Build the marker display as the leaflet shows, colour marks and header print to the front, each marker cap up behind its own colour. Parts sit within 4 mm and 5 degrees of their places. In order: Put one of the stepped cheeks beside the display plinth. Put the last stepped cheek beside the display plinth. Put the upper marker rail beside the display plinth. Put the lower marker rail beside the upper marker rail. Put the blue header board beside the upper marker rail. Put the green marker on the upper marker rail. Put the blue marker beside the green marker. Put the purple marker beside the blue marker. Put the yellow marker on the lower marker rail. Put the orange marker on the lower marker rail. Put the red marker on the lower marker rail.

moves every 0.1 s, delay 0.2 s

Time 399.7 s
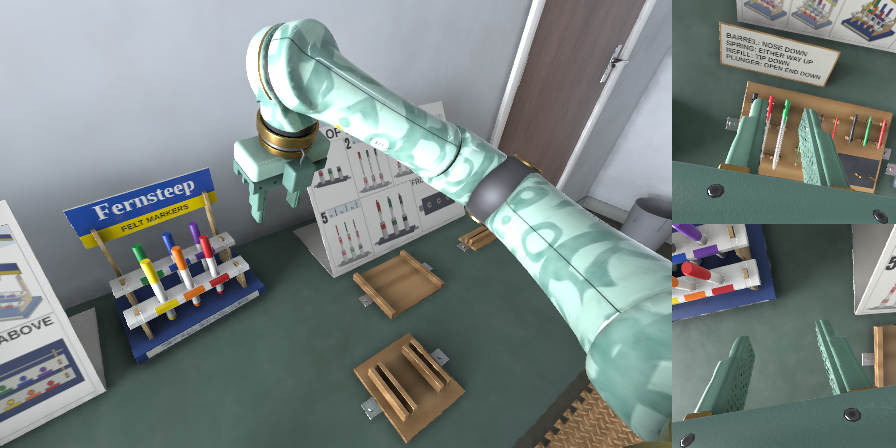C537 R481565347476593527575501566050e557553335 L367563228477591536584500555026e390543142 E467537

R522496500
hold
hold
hold
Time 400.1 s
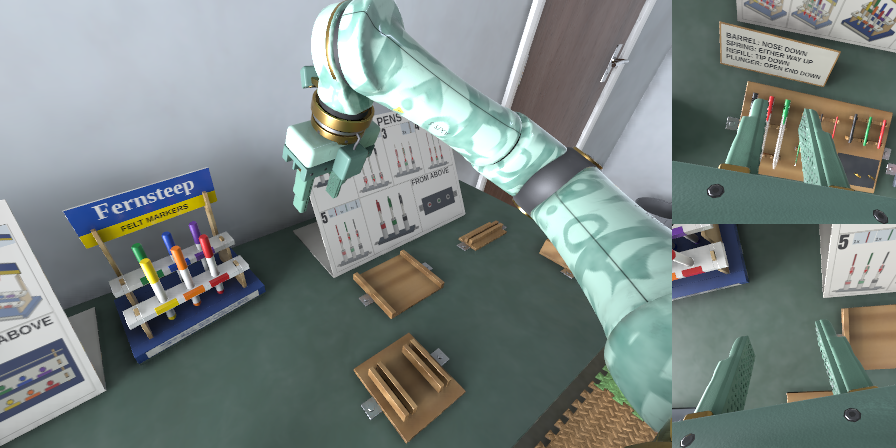C537 R492562347476593526575501566050e567551334 L367563228477591535584500555026e390543142 E467537

hold
hold
hold
hold
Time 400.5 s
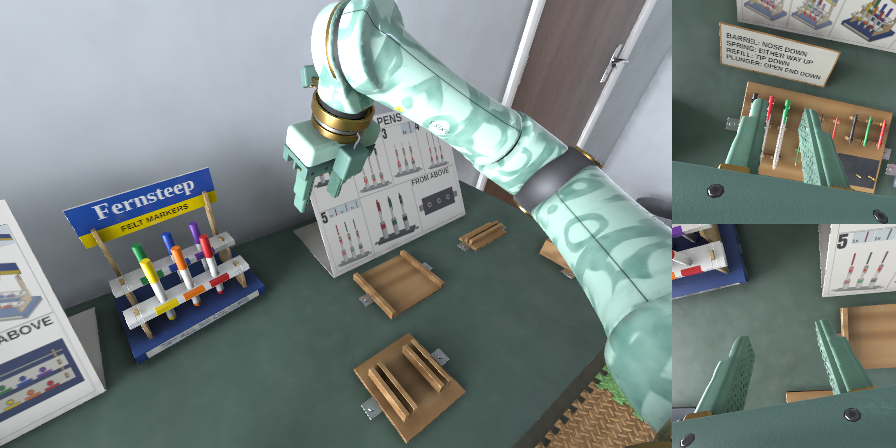C537 R492563347476594526575500566050e567551334 L367563228477591535584500555026e390543142 E467537

hold
hold
hold
hold
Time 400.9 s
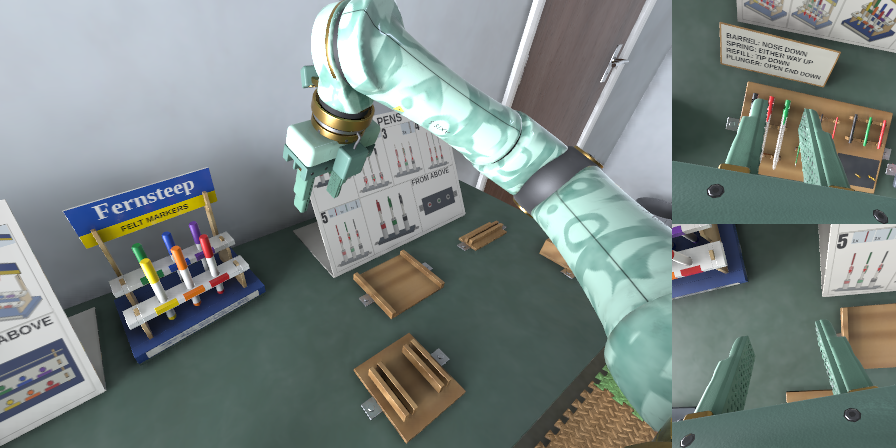C537 R492563347476594526575500566050e567551334 L367563228477591535584500555026e390543142 E467537

done
